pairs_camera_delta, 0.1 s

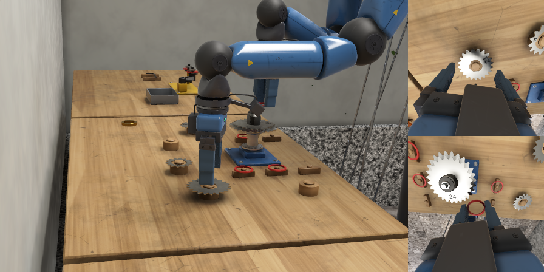R 156 -91 1421, -5 97 25, -46 -25 85, 41. L 13 69 1117, -3 96 27, 15 -27 95, 94. Base. Camera 430, 3 -96 -27

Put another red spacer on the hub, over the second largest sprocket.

R: position x=-22 y=-8 z=-51 rotation rx=-0.4 ry=+0.0 rz=+0.1 grip=-12 | L: position x=+0 y=+0 z=+0 | base forward=+0 left=+0 turn_left=+0.0
